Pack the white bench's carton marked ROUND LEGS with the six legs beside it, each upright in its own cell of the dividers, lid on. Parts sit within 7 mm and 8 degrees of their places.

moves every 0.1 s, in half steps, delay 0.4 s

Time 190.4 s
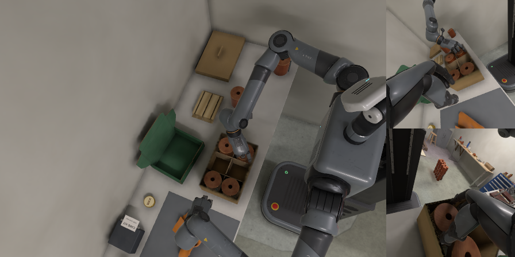C567 R512839356508600501527499404055t517499624i528595626m506545565r487542556e552751437 L469806285500600500478500403026t516475624i525432625m506432625r487460567e536759218

R495486591500522503500t500499500m500499507r500499507e558482547
R493498603500524503500m500499507r500499508e567488546
R495502607499526501500t500499500i500501500m500500506e567490541
R496502606499526501500r500500504e562492534
R495502605500526503500e559492528
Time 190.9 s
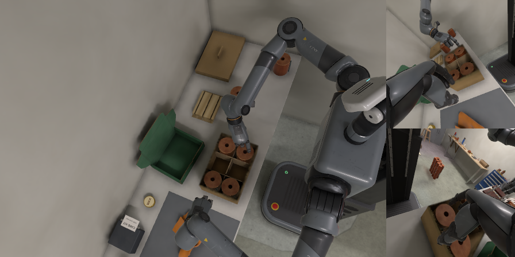C567 R512829370506600500515500401056t517497624i528595625m506544568r487541560e562743446 L469806285500600501478501403026t516475624i525432625m506432625r487460567e536759218

R493502606500526503500m500500501e558494524
R493502606500526503500e550494518
R495502607500526503500
R495502607501526504500
R496504603501524501500
